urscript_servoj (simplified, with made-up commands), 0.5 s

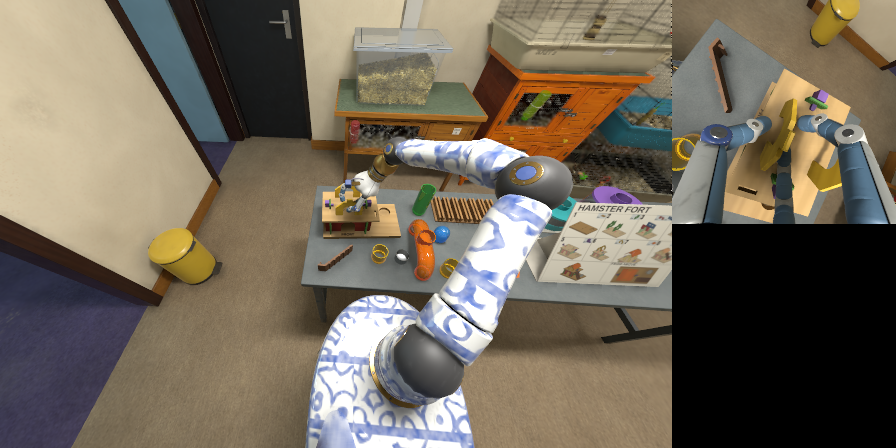R joints 38 53 62 97 -21 51 19, 538 145 174, -4 48 -88, 100 7 -1, 36, tips 0 -25 147, 23 13 147, -23 14 147. Torso joints 530. Base. Camera 13 156 784, 58 4 -82, 7 -100 0
servoj([0.6627, 0.9283, 1.0812, 1.6878, -0.3675, 0.8820, 0.3349])
rq_move(190)
set_thumb([0.000, -0.025, 0.147])
set_index([0.023, 0.013, 0.147])
set_middle([-0.023, 0.014, 0.147])
set_torso([0.530])
set_base([0.000, 0.000, 0.0000])

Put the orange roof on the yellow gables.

servoj([0.8378, 0.8509, 1.1378, 1.6602, -0.3602, 1.1056, 0.2371])
set_thumb([0.000, -0.025, 0.146])
set_middle([-0.023, 0.013, 0.146])
set_base([0.000, 0.000, 0.0001])
